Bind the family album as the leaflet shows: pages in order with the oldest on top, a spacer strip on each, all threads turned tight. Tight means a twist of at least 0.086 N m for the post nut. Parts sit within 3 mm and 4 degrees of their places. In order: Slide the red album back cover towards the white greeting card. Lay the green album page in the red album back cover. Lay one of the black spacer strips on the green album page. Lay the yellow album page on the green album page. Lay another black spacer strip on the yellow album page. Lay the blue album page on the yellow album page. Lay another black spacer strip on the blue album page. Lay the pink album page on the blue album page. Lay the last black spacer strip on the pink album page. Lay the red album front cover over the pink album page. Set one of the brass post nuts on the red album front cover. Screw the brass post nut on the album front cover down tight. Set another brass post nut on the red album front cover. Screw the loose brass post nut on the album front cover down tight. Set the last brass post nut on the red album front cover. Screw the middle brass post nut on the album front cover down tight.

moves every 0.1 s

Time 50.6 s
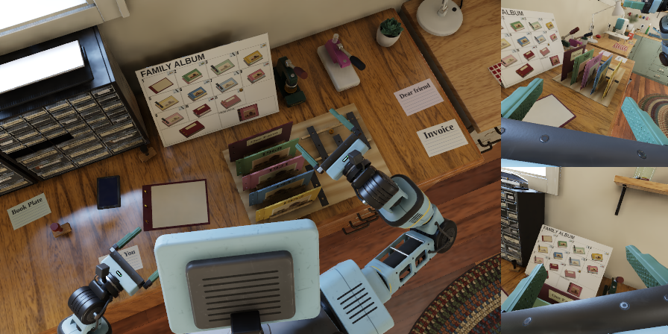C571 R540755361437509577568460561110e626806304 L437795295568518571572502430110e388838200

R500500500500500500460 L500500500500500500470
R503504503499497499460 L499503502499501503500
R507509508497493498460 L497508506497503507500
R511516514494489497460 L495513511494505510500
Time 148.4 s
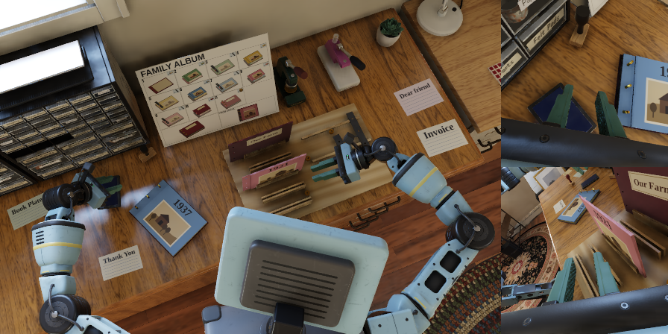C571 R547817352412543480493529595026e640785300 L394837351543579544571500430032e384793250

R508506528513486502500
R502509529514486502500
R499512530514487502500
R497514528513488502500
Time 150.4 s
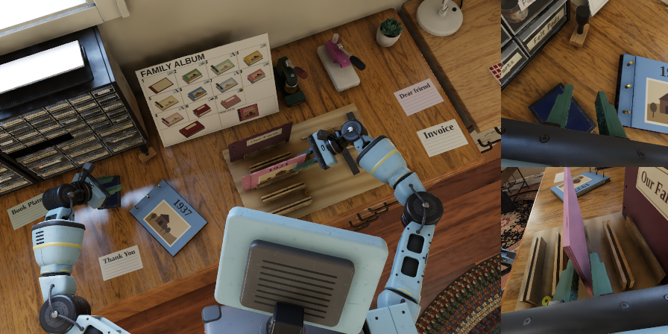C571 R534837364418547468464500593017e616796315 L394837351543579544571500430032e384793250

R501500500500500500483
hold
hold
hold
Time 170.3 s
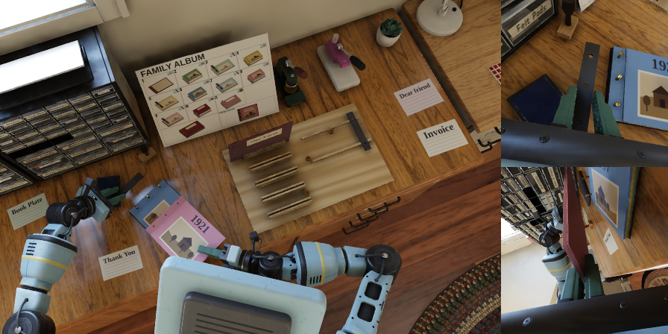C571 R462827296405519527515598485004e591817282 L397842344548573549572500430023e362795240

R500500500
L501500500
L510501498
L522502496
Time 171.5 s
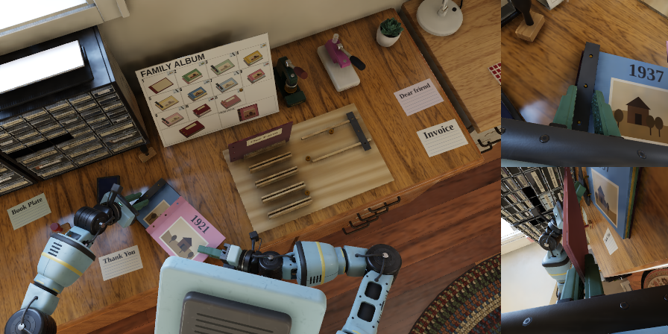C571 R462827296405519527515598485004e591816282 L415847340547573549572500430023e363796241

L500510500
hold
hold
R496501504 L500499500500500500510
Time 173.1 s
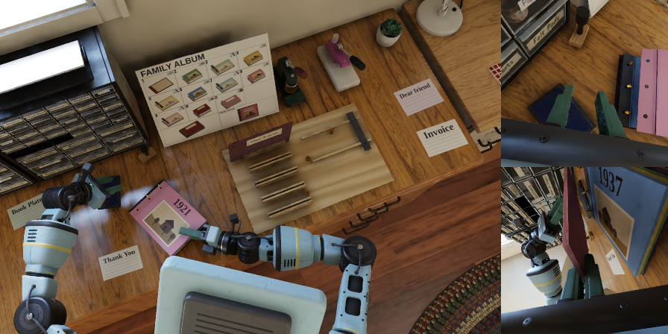C571 R447834311405519526515598485004e575819288 L394837350544578544572500430032e369792249

hold
R500500501
R496503506
R492506511
R493508510
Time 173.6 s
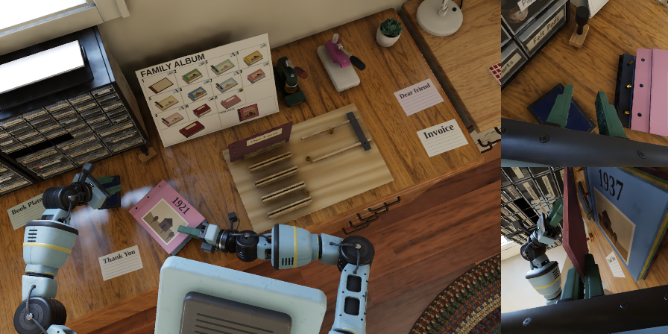C571 R445835313405519526515598485004e573819289 L394837350543579544572500430032e369792249

R496509506
R498506502
hold
hold
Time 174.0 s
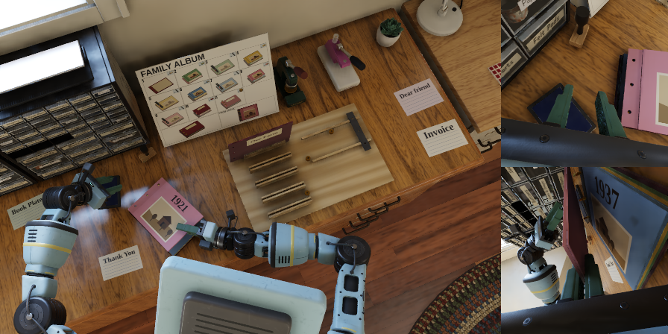C571 R444838315405519527515598485004e572820289 L394837350543579544572500430032e369792249

R500503499
R500506499
R500509499
R500510500
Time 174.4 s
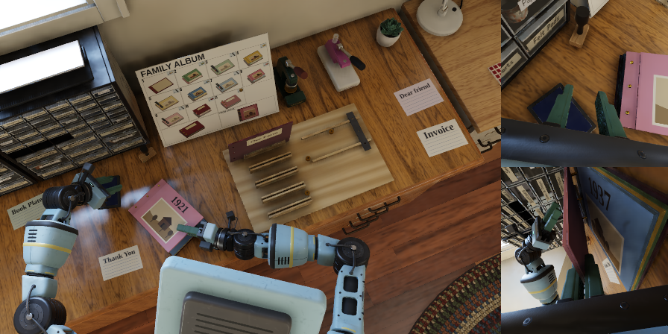C571 R444841315405519526515598485004e571822288 L394837350543579544572500430032e369792249

R500507500499500500500
hold
hold
R500500500500500500522 L502489491e491490491
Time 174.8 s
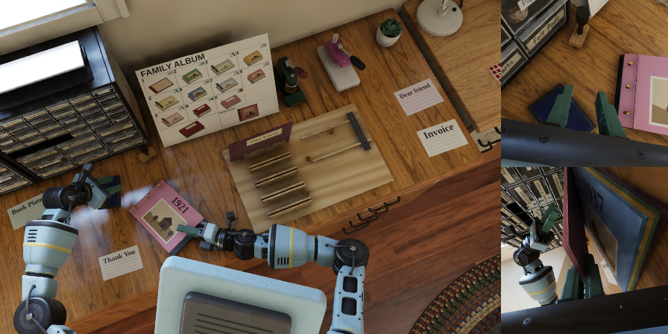C571 R444842315405519526515598484004e571823287 L394837350543579544572500430032e369792249

L504477481
R501501498500499496500 L505466472
R502502497500499491500 L507463467
R504503497499499488500 L508460464
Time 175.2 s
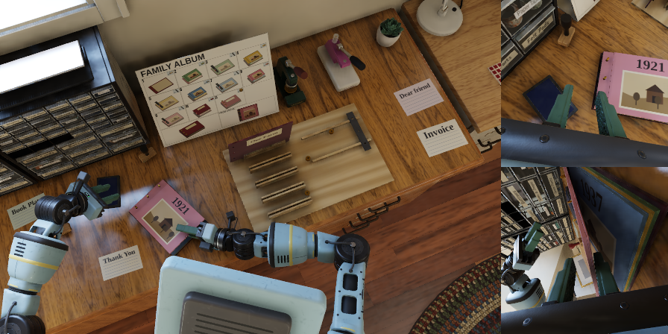C571 R444842314407527525523596485026e571818290 L397823338543579545572500430032e360785239

R504505497499499487500 L508461465
R504504497499499487500 L506467471
R504504497499500487500 L505475479
R505504496499500487500 L503487489
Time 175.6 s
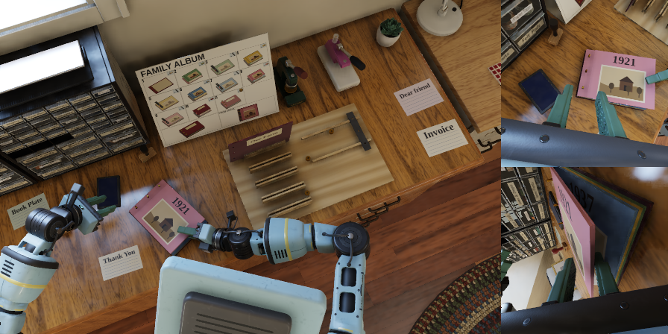C571 R446844312413544524541590483026e568802295 L399810326543579545572501430032e354779229

R505504496499499487500
R504504497499499487500 L500500500
R504504497499499487500 L500500500
R507504494500499491500
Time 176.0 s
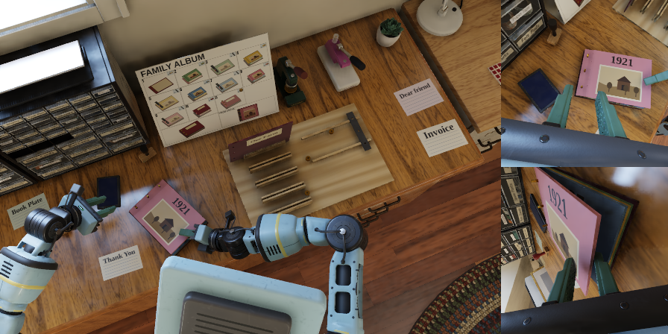C571 R448846311423559523557581483026e562785298 L399810326543579544572500430032e354779228

R510503491500500495500
R512500489
R513493489500499499500
R516484489503496500500
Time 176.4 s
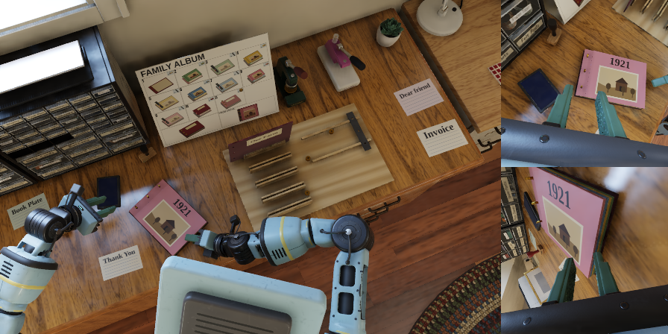C571 R453845306424561522559579484026e565782297 L399810326543579544572500430032e354779228

R519479489506493501500
R521483492510490501500
R520489495512488502500
R519493497512487502500
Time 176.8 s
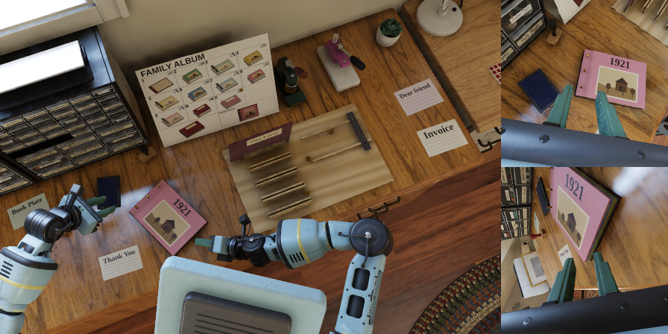C571 R462838303420556519558581505026e575777294 L399810326543579544572500430032e354779228

R519493497513487502500
R519493496513487502500
R520493496513487502500
R520493497513487502500
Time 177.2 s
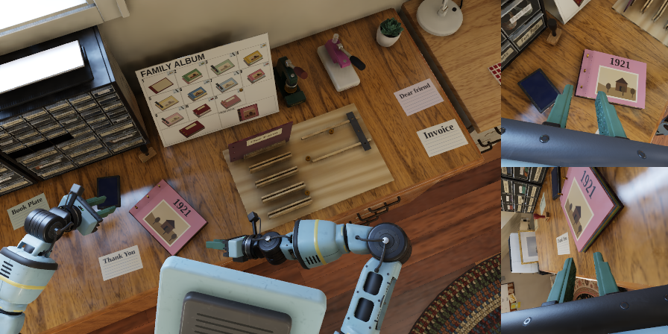C571 R470835301415551514552579532026e585774290 L399810326543579544572500430032e354779228

R520494497513487502500
R520494497513486502500
R520494497513486502500
R520493497512487502500
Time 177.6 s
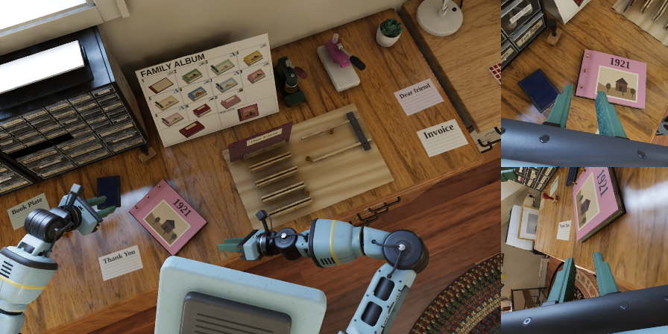C571 R479832300412546506541571556026e594771285 L399810326543579544572500430032e354779228

R519494496512488502500
R516495497510490501500
R511496498508492501500
R506498499
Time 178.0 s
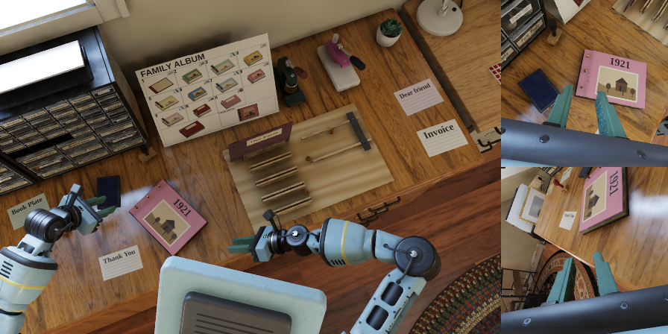C571 R485830299410544500531563571026e600770281 L399810326543579544572500430032e354779228

hold
R500500500
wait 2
B503497500
B509491500
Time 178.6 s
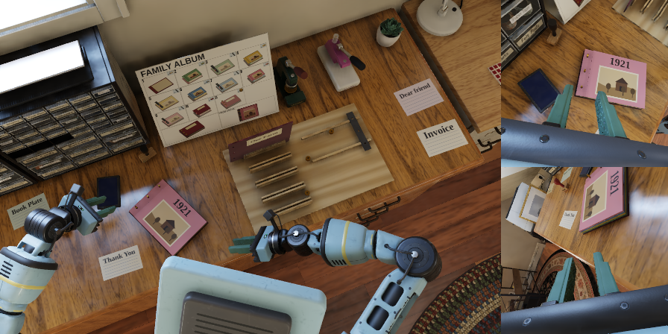C571 R486830299410544500531563571026e601770281 L399810326543579544572500430032e354779229

B515485501
B521480501
B527475501
B531470501
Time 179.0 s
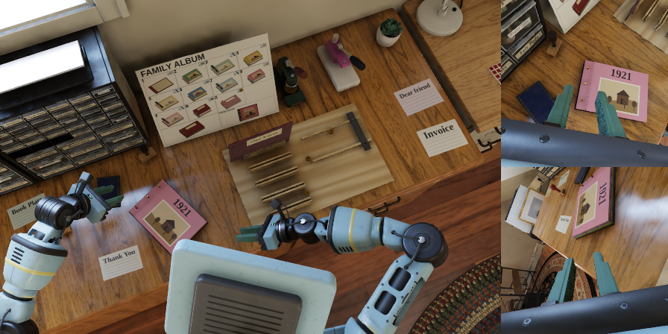C571 R492830309410544500531563571026e607770291 L405810336543579545572500430032e360779238

B534467502
B536466502
B537465502
B537464502
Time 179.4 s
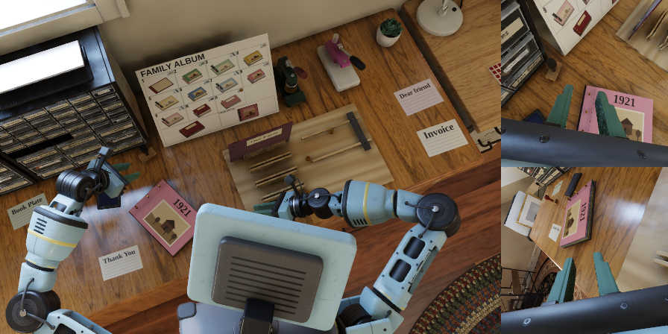C571 R502830327410544499531563571026e617770310 L416810354543579545572500431032e371779255

B535465502
B534467501
B531471501
B527475501
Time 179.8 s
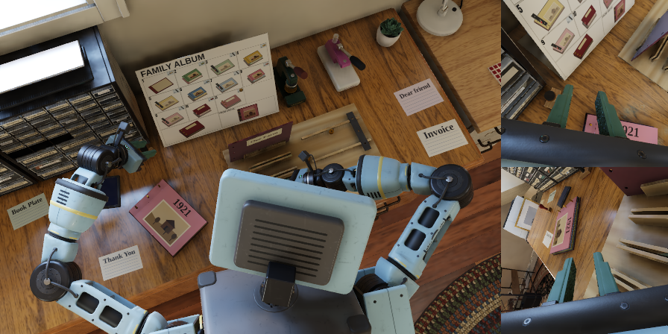C571 R513830345410544499530563571026e628770328 L426810371542579545572500431032e382779272

B521479501
B515485501
B509491501
hold
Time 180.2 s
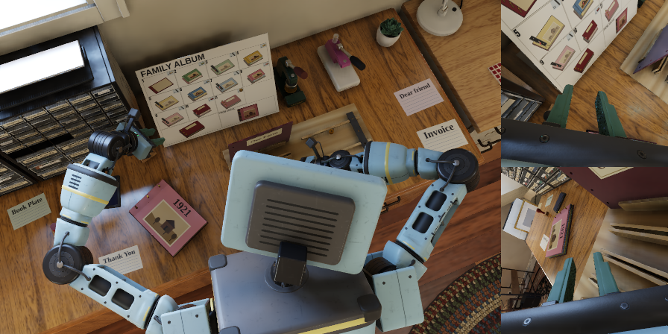C571 R518830353410544499530563571026e633770336 L431810379542579545573500431032e387779280

hold
hold
hold
hold
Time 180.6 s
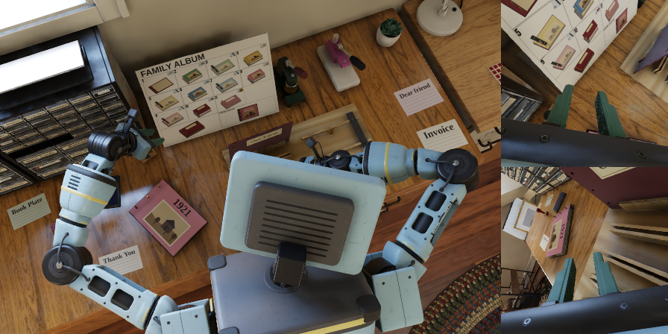C571 R517830353410544499530563571026e632770336 L430810379542579545573500431032e387779280

R506497509504496501500
R513493519508492501500
R519490527511489502500
R522489531512488502500e509508495
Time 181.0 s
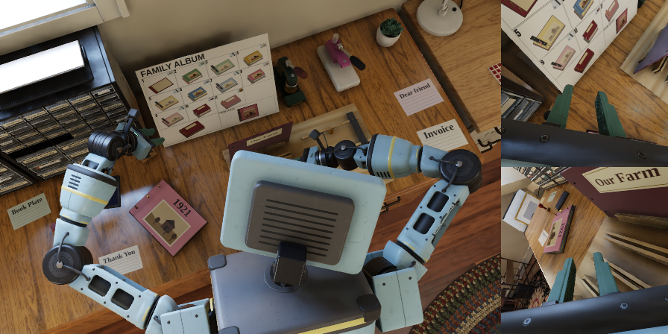C571 R522828360410543494522556580026e634768335 L431810379542579545573500431032e387779280

R524489533513487502500e512517495
R525490533513487502500e506517499
R524489533514486502500
R523489533514486502500
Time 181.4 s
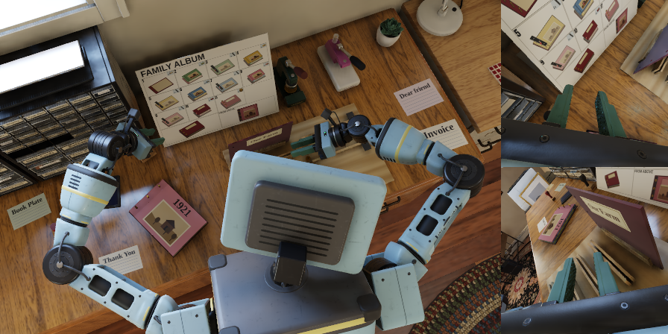C571 R533823374411543485503539592026e637774334 L431810379542579545573500431032e387779280

R521490532513486502500
R519492531513487502500
R514495529514487503500
R509498527514486503500
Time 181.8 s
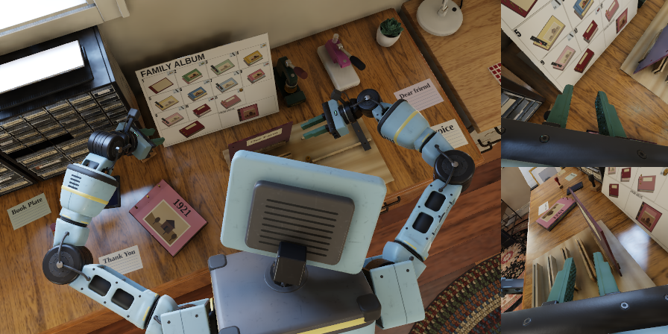C571 R541820386413544477486522596026e631777339 L431810379542579545573500431032e387779280

R500503524513486502500
R493509520513488502500
R489517511509491501500e475508513
R489521504505495500500
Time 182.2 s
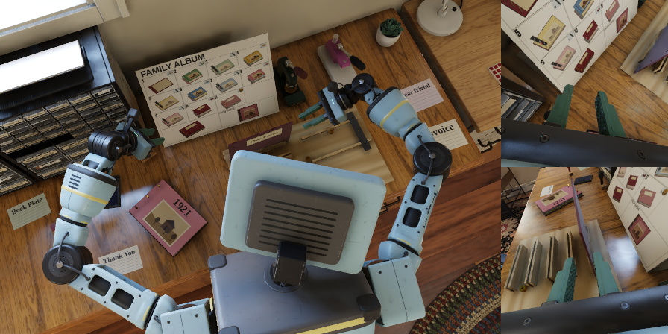C571 R540823395417546468465502594026e620781346 L431810379542579545573500431032e387779280

R492514501
R497505500
hold
hold
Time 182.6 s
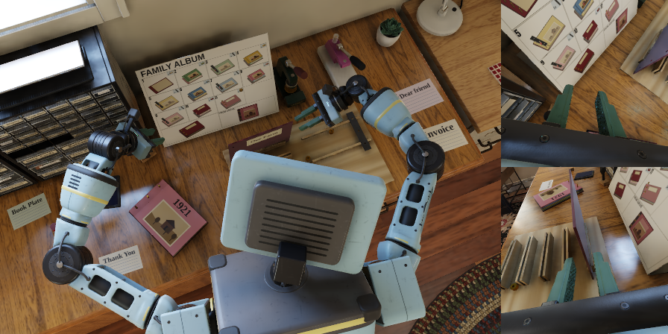C571 R538827395418547468464500593026e618782347 L431810379542579545573500431032e387779280

R492507497
R484514493500500500491
R478517490
R477515490
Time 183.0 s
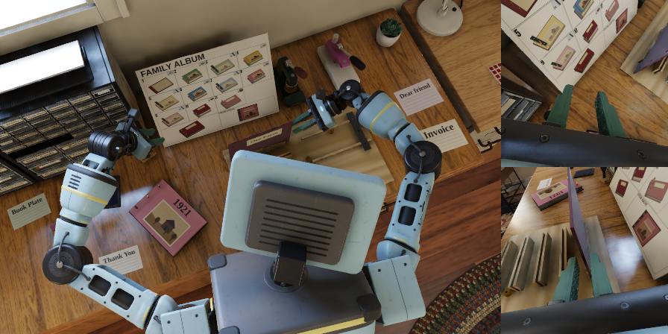C571 R532831393418547468464500593017e616785347 L431810379542579545573500431032e387779280

R478513491
R482510493
R489506496
hold
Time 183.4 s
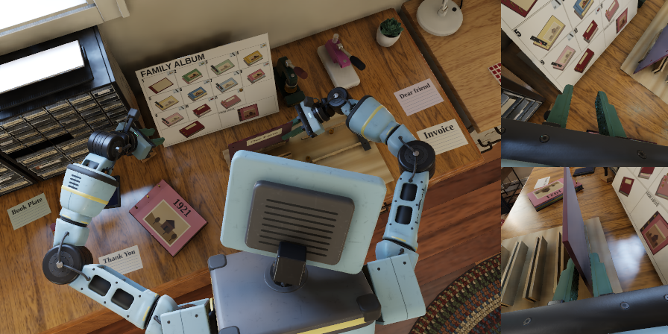C571 R524836390418547468464500593017e613787349 L431810379542579545573500431032e387779280

hold
R501500500500500500483
hold
hold
